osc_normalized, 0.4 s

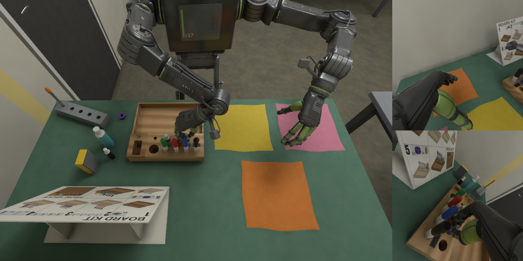R 480 -73 94, -5 -6 -100, 1 -100 5, 6, tips 14 34 124, 24 53 125, 7 57 126, -10 43 56, -22 42 51. L 522 258 203, -5 -46 -89, -99 11 0, 96, tips 15 12 123, 21 -106 124, 4 -106 125, -13 -107 122, -28 -104 102. Base. Camera 858 -33 760, -51 0 -86, 4 100 -2

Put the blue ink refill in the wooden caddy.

[0.000, 0.000, 0.000, 0.000, 0.000, 0.000, 0.84, 0.008, -0.070, 0.018, 0.003, 0.025, 0.004, 0.005, 0.059, 0.020, 0.000, 0.000, 0.000, 0.000, 0.000, 0.000, 0.000, 0.000, 0.000, 0.000, 0.000, 0.000, -1.00, 0.000, 0.000, 0.000, 0.000, 0.000, 0.000, 0.000, 0.000, 0.000, 0.000, 0.000, 0.000, 0.000, 0.000, 0.000, 0.000, 0.000, 0.000]
